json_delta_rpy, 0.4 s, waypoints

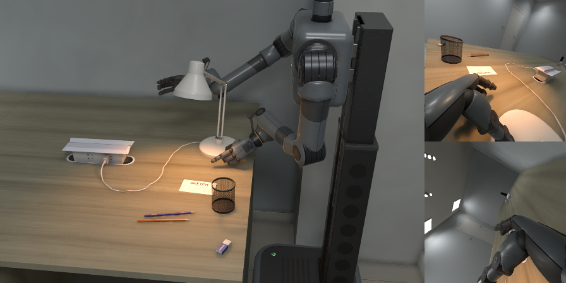R 592 -238 259, 15 97 17, 98 -13 -13, 96, tips 17 -13 122, 29 106 124, 6 107 125, -18 107 121. L 376 -85 28, 74 -29 -60, -33 -94 4, 71, tips 19 13 122, 29 -104 124, 6 -44 75, -13 -40 67. Camera 199 1567 1039, 11 -86 -49, -99 -12 -1

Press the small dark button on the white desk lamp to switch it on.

{"right": {"position": {"x": 0.1, "y": -0.6, "z": -0.2}}, "left": {"position": {"x": 2.3, "y": 8.7, "z": 22.9}, "rotation": {"roll": 0.4, "pitch": 0.0, "yaw": 0.1}, "thumb": {"thumb_x": -3.4, "thumb_y": 0.0, "thumb_z": 0.0}, "index": {"index_x": -0.1, "index_y": -1.1, "index_z": -0.7}, "middle": {"middle_x": 0.0, "middle_y": 0.0, "middle_z": 0.1}, "ring": {"ring_x": -0.2, "ring_y": 0.0, "ring_z": 0.1}}}
